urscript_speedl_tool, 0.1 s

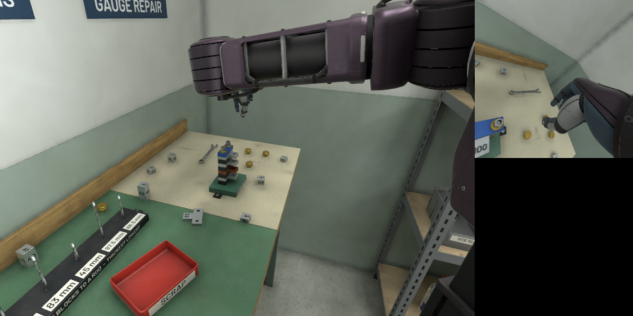R 14 266 810, -4 99 11, -42 -12 90, 14, tips 12 21 104, 13 58 105, 5 37 63, -8 34 55, -18 33 50. Base. Camera 1344, 1 47 88, 100 -2 0

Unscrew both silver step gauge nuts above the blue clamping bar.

speedl(in_tool([0.086, -0.034, 0.041, 0.20, 0.00, -0.45]), a=5)
rq_move(210)
set_thumb([0.000, 0.000, 0.000])
set_index([0.000, 0.000, 0.000])
set_middle([0.000, 0.000, 0.000])
set_ring([0.000, 0.000, 0.000])
set_little([0.000, 0.000, 0.000])
set_base([0.000, 0.000, 0.00])
